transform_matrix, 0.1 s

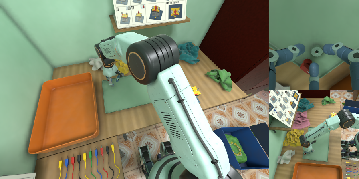R 526 259 56, -2 -1 -100, -30 95 0, 35, tips 0 -26 147, 22 13 146, -22 13 146. Base. Camera 47 198 633, 55 -10 -83, -18 -98 0
matrix: -0.953 -0.302 -0.018 0.526 -0.302 0.953 -0.009 0.259 0.020 -0.003 -1.000 0.056; gripper: 0.035; thumb: 0.000 -0.026 0.147; index: 0.022 0.013 0.146; middle: -0.022 0.013 0.146
base: 0.000 0.000 0.000

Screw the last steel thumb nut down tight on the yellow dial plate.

matrix: -0.938 -0.346 -0.008 0.534 -0.346 0.938 -0.002 0.274 0.008 0.001 -1.000 0.051; gripper: 0.036; thumb: 0.000 -0.025 0.147
